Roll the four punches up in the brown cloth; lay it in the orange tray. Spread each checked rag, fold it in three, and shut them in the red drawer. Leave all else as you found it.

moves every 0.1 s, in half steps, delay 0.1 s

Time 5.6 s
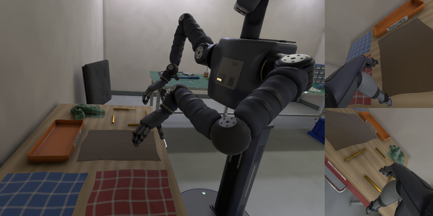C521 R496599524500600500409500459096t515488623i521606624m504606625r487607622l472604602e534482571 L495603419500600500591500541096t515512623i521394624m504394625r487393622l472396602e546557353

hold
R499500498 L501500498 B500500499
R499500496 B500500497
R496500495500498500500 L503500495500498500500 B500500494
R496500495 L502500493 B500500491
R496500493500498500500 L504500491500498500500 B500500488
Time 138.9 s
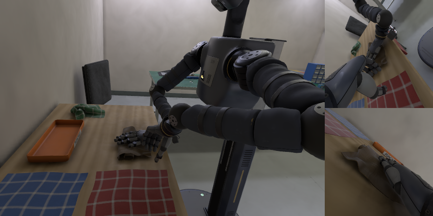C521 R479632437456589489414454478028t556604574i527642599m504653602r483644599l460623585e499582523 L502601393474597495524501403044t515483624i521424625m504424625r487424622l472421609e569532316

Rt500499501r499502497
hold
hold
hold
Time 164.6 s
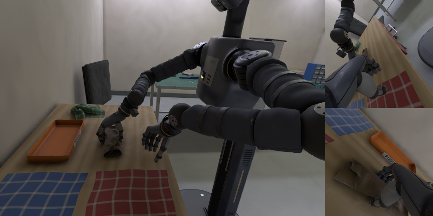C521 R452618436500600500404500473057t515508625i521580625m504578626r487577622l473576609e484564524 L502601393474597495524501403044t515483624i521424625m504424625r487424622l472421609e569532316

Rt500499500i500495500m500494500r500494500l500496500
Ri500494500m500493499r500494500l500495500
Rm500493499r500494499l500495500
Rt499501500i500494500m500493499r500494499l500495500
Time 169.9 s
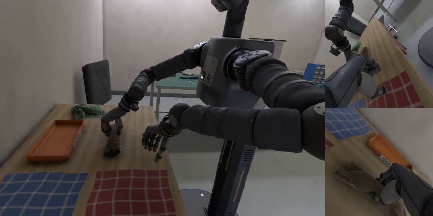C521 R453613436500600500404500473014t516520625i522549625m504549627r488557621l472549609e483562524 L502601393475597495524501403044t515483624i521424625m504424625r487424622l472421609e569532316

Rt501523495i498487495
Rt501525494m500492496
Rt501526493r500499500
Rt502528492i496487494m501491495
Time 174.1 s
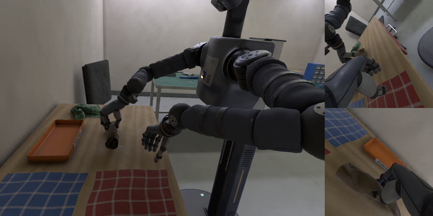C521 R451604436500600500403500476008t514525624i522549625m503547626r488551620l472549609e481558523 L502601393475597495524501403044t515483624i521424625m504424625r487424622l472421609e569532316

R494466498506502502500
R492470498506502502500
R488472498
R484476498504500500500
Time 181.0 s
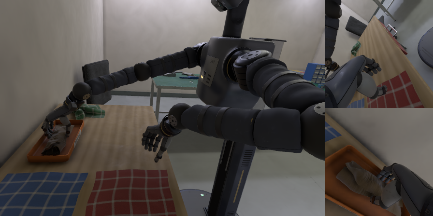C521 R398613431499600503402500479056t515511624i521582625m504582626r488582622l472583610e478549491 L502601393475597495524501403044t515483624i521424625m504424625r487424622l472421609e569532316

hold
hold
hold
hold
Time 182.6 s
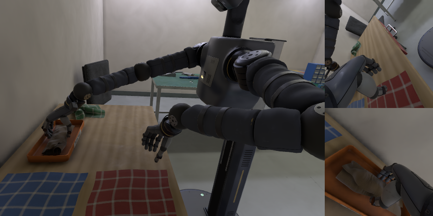C521 R398613431499600503402500479057t515510624i521583625m504582626r488583621l472585609e478550492 L502601393474597495524501403044t515483624i521424625m504424625r487424622l472421609e569532316

hold
R500486500
R500474500498500500500
R500470500496500500500
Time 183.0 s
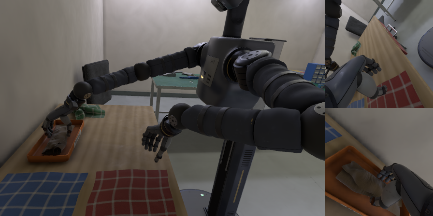C521 R398612431499600503402500479057t515510624i521583625m504582626r488583621l472585609e477549493 L502601393475597495524501403044t515483624i521424625m504424625r487424622l472421609e569532316

R502470500
R502470502498500498500
R502470502498500498500
R502470500498500500500
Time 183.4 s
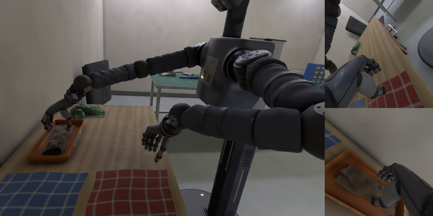C521 R399605431500600501402500479057t515510624i521583625m504582626r488583621l472585609e476547496 L502601393474597495524501403044t515483624i521424625m504424625r487424622l472421609e569532316

R502470502
R506470512500498500500
R509470524500496500500
R515470540500492500500
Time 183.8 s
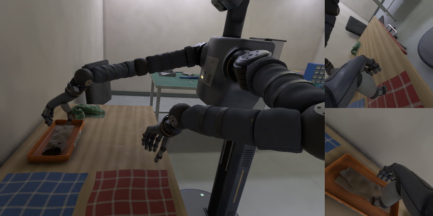C521 R400599433499600501402500478057t515510624i521583625m504582626r488583621l472585609e475545500 L502601393474597495524502403044t515483624i521424625m504424625r487424622l472421609e569532316

R521470557500488498500e496488582
R524470571500484498500e500488592
R526470579500484500500e510492600
R530470585498482500500e517490606
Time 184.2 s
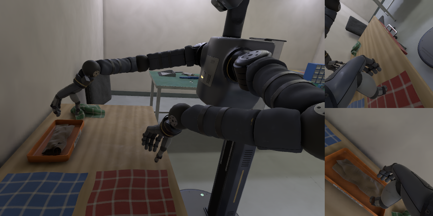C521 R404592446499600501405500469057t515510624i521583625m504582626r488583621l472585609e474543517 L502601393474597495524502403044t515483624i521424625m504424625r487424622l472421609e569532316

R530472585500482498500
R519482554500488498500
hold
hold
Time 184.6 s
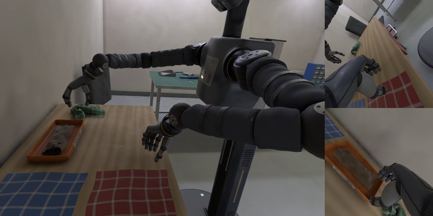C521 R409587460499600500409499459057t515510624i521583625m504582626r488583621l472585609e478541536 L502601393474597495524501403044t515483624i521424625m504424625r487424622l472421609e569532316

hold
R500500500
hold
R500500504
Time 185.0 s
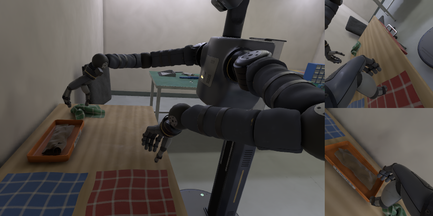C521 R409587459500600500409500459057t515510624i521583625m504582626r488583621l472585609e478541536 L502601393475597495524501403044t515483624i521424625m504424625r487424622l472421609e569532316

hold
hold
hold
hold
R487506534500512500500t500495500i500505500m500506500r500506500l500506499
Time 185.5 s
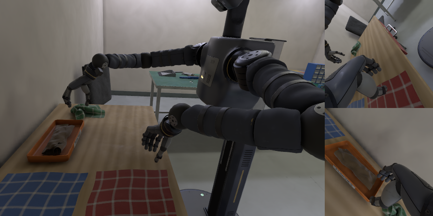C521 R409587460500600500409500459057t515510624i521583625m504582626r488583621l472585609e478541536 L502601393474597495524501403044t515483624i521424625m504424625r487424622l472421609e569532316

R474512567500524500500
R470516579500526500500
R472516573500524500500
R474518561500522500500i500501500
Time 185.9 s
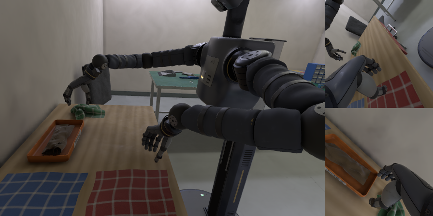C521 R405589469500600500405500470066t515507624i521587625m504588626r488588621l472591609e480542540 L502601393474597495524501403044t515483624i521424625m504424625r487424622l472421609e569532316

R477520553500520500500
R481522544500518500500e504500508
R483522538502516500500
R483524532502512502500
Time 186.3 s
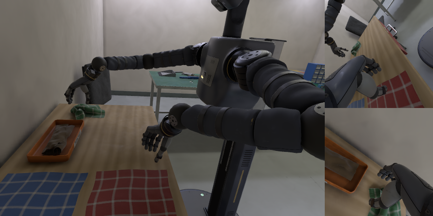C521 R400593482500600500401500485068t515505624i521588625m504588626r488589621l472591608e482543543 L502601393474597495524501403044t515483624i521424625m504424625r487424622l472421609e569532316

R485528526500510500500
R489530524500510500500
R490532520500510500500
R492536514500508500500
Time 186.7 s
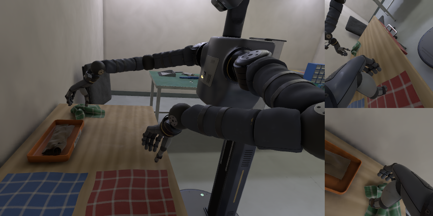C521 R396600489500600500400500496068t515505624i521588625m504588626r488589621l472591608e482545543 L502601393475597495524501403044t515483624i521424625m504424625r487424622l472421609e569532316

R494534508
R496522504
hold
hold
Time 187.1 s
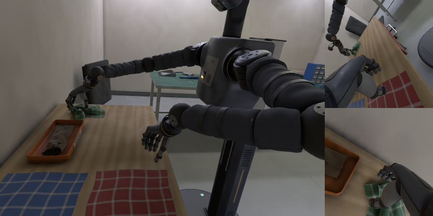C521 R395607491500600500400500499068t515505624i521588625m504588626r488589621l472591608e482548541 L502601393475597495524501403044t515483624i521424625m504424625r487424622l472421609e569532316

hold
R502500502500502500500
R502502502t500504500i500496500m500496500r500496500l500496501
R504510500500500502500t500507500m500498499
R506520498t500503500m500497500
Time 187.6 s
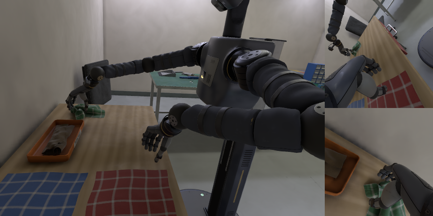C521 R395607492500600500400500500067t515506624i521588625m504588626r488588621l472590609e482548542 L502601393474597495524501403044t515483624i521424625m504424625r487424622l472421609e569532316

R506524498t500507500i500496500m500498500
R504524498t500499500i500499500
R502522498
R500520500
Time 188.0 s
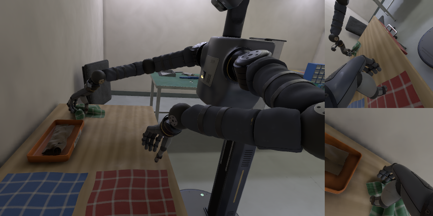C521 R396611491499600500400499500056t515512624i521583625m504584625r488585621l472587609e483550541 L502601393474597495524501403044t515483624i521424625m504424625r487424622l472421609e569532316

R500518500i500501500
R500518500
R500514500
R500512500
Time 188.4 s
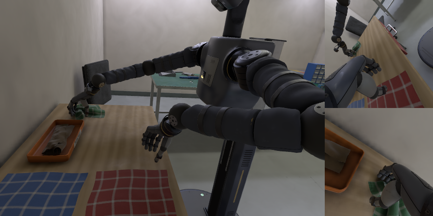C521 R396616491499600500400499500059t515510624i521584625m504584625r488585621l472587609e483552540 L502601393474597495524501403044t515483624i521424625m504424625r487424622l472421609e569532316

R500510500
R502508500
hold
R500502500
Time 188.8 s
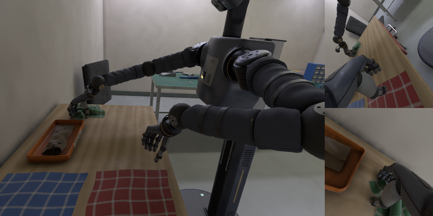C521 R396618491499600500400499500059t515510624i521584625m504584625r488585621l472587609e484553540 L502601393474597495524501403044t515483624i521424625m504424625r487424622l472421609e569532316

hold
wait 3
R500500498
hold
R500500498
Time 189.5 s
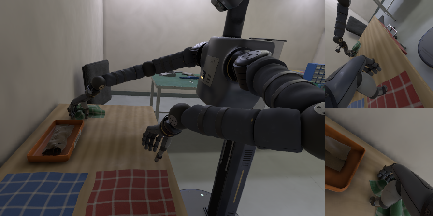C521 R396618491499600500400499500059t515510624i521584625m504584625r488585621l472587609e484553540 L502601393474597495524501403044t515483624i521424625m504424625r487424622l472421609e569532316

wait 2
Rm499501500
Rt500506500i500495500m500495500r500495500l500495500
hold
Ri500495500m500495500r500495500
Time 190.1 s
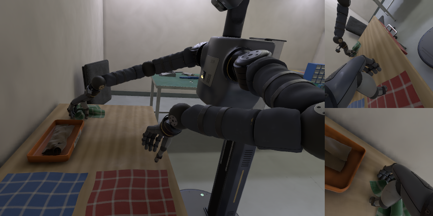C521 R396618491499600500400499500058t515510624i521583625m504584625r488584621l472586610e484553539 L502601393474597495524501403044t515483624i521424625m504424625r487424622l472421609e569532316

Rt500504500i500495500m500495500r500495500l500496500
Rt500504500i500495500m500495500r500495500l500496500
Ri500495500m500495500r500495500l500496500
Rt500504500i500495500m500495500r500495500l500496500
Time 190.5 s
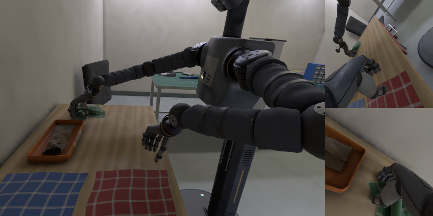C521 R396618491499600500400499500046t515516624i521576625m504576625r488577621l472580609e484553539 L502601393474597495524501403044t515483624i521424625m504424625r487424622l472421609e569532316

Rt500504500i500495500m500495500r500495500l500496500
Rt500504500i500495500m500495500r500495500l500496500
Rt500504500i500495500m500495500r500495500l500496500
Rt500504500i500495500m500495500r500495500l500495500
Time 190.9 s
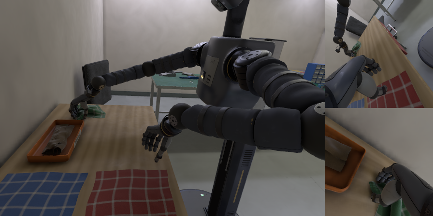C521 R396618491499600500400499500037t515519624i521571625m504571625r488572621l472576609e484553539 L502601393474597495524501403044t515483624i521424625m504424625r487424622l472421609e569532316

Rt500504500i500495500m500495500r500495500l500495500
Rt500505500i500495500m500495500r500495500l500495500
Rt500505500i500495500m500495500r500495500l500495500
Rt500505500i500495500m500495500r500495500l500495500
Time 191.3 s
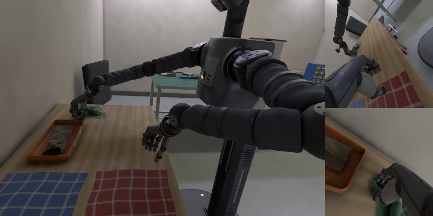C521 R396618491499600500400499500026t515523624i521564625m504564625r488565622l472570609e484553539 L502601393474597495524501403044t515483624i521424625m504424625r487424622l472421609e569532316

Rt500505500i500495500m500495500r500495500l500494500
Rt500506500i500495500m500495500r500495500l500494500
Rt500506500i500495500m500495500r500495500l500494500
Rt500506500i500495500m500495500r500495500l500494500
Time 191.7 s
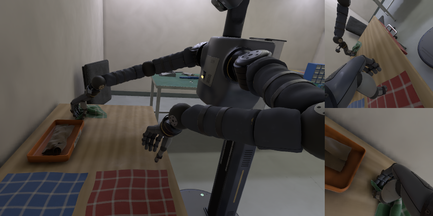C521 R396618491499600500400499500015t515528625i521558625m504558626r488559622l472563609e484553539 L502601393474597495524501403044t515483624i521424625m504424625r487424622l472421609e569532316

Rt500506500i500495500m500495500r500495500l500494500
Rt500506500i500494500m500494500r500495500l500494500
Rt500507499i500494499m500494499r500495500l501494500
Rt500507499i500494498m500494499r500495500l501494500
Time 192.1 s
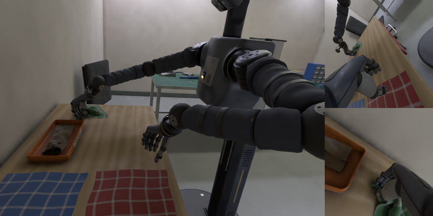C521 R396618491499600500400499500003t515534625i521552626m504552626r488553622l472556610e484553539 L502601393474597495524501403044t515483624i521424625m504424625r487424622l472421609e569532316

Rt500508499r500495500l500495500
Rt500504499i500499500m500499500
Rt501511497i499496499m500497498
Rt502516494i499492497m500495497
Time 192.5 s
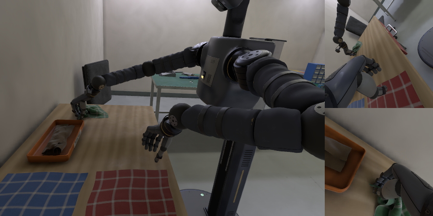C521 R396618491499600500400499500000t515535626i522551626m504549626r488548622l472549610e484553539 L502601393474597495524501403044t515483624i521424625m504424625r487424622l472421609e569532316

Rt502519493i498490496m501494497
Rt502518494
hold
hold
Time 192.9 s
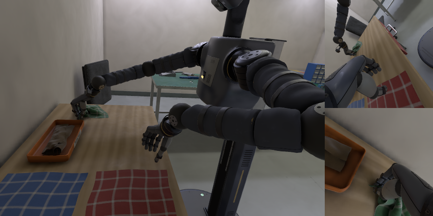C521 R396618491499600500400499500000t515537625i521550626m504549626r488547622l472549610e484553539 L502601393474597495524501403044t515483624i521424625m504424625r487424622l472421609e569532316

R500500500i500490496
R502490500
R504480502e498486512
R504474502
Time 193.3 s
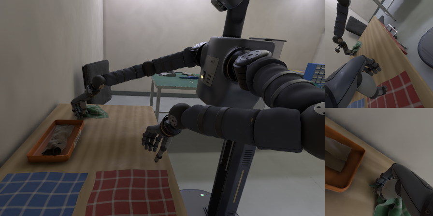C521 R396617491499600500400499500000t515537625i521551626m505549626r488547622l472549610e484553540 L502601393475597495524501403044t515483624i521424625m504424625r487424622l472421609e569532316

R504472500
R504472500
R506474500
R504474502500500498500
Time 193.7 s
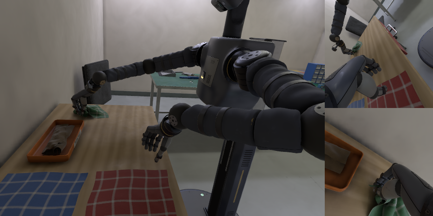C521 R397611491499600500400499500000t515537625i521551626m505549626r488547622l472549610e483550542 L502601393474597495524501403044t515483624i521424625m504424625r487424622l472421609e569532316

R504476500
R502484500
hold
hold
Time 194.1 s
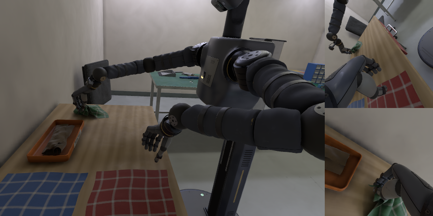C521 R398607491500600500400500500000t515537625i521551626m505549626r488547622l472549610e483548544 L502601393474597495524501403044t515483624i521424625m504424625r487424622l472421609e569532316

hold
R506476508500492504500 L498494496504494496500t500502500i500499500m500499500r500498500l500498500
R512448518500484508500 L496490490506488490500t500509500i500491500m500491500r500490500l501493500
R515436520500482512500 L496488488504486488500
R518438516498482512500 L496488490504486488500t500507500l501496500
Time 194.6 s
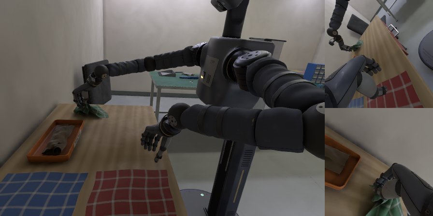C521 R399602493497600500400497494000t515537625i521551626m505549626r488547622l472549610e485546548 L502600392478598497528503404048t515485624i521422625m504421625r487421622l472419610e570531316

R518438512498482510500e521468545 L494488490506486488500l500497500
R518440510498482510500 L494486490506486486500
R522440509498480512500 L494486492508486486500
R524440509498480512500 L494486494508484486500
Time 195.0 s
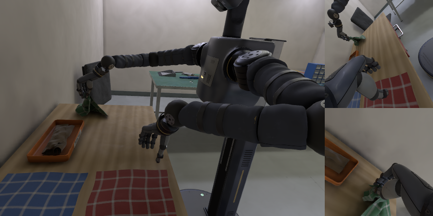C521 R402590496489599498402489482000t515537625i521551626m505549626r488547622l472549610e490541558 L501598390486599499537504407061t515492624i521415625m504415625r487414622l473413610e570530316

R524438507496480512500 L492486494508484486500
R526440505494480512500 L492486496510486486500
R530438501494480514500 L490486498510486484500
R534436497494478514500 L490484498510484484500
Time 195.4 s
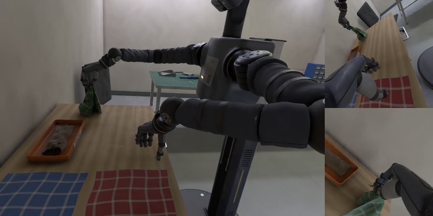C521 R407575497479598493408478467000t515537625i521550626m505549626r488547622l472549610e496536566 L500594389498600505549505413062t515492624i521415625m504415625r487414622l473412610e570530316

R536434493492478516500 L490482498512484484500
R538436489492478516500 L490482496514484484500
R542438485492476514500 L490482496516484484500
R542438483490476514500 L488484494516482484500
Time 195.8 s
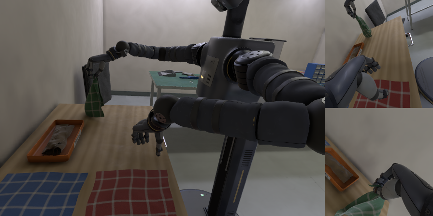C521 R415560495470594483418465454000t515538625i521550626m505549626r488547622l472549610e503533573 L498591389509598515560507420062t515492624i521415625m504415625r487414622l473412610e569530316

R542440481488478516500 L488484494516484484500
R542444481488478514500 L490482496516484484500
R541448479490478512500 L490484498516484484500
R539452479490480512500e522486515 L490486496516486484500
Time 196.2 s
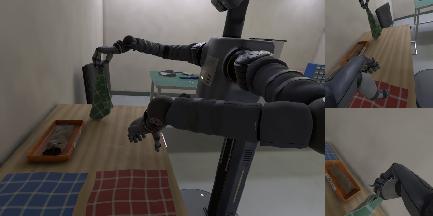C521 R423549491464589472430454445000t515538625i521550626m505549626r488547622l472549610e510530578 L496587388517595527569508428062t515492624i521415625m504415625r487414622l473412610e569529316

R539458479490482512500e520486512 L490488496516486486500
R537460477488482510500 L490488498516486486500
R537462475488482510500 L492488500518486486500
R537464473488482510500 L492486502518486486500
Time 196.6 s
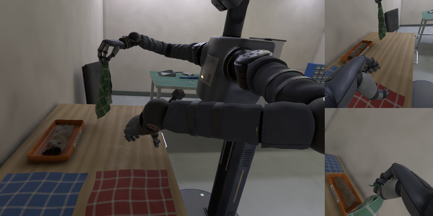C521 R431538486461583460443444440000t515538625i521550626m505549626r488547622l472549610e514527581 L494584388524588541578509438062t515492624i521415625m504415625r487414622l473412610e569529316

R537466469490484508500 L490488502518486488500
R535466467490484508500 L490488506518486488500
R535468465488484508500 L492490506518488488500
R535472465488484506500 L492490506520488489500
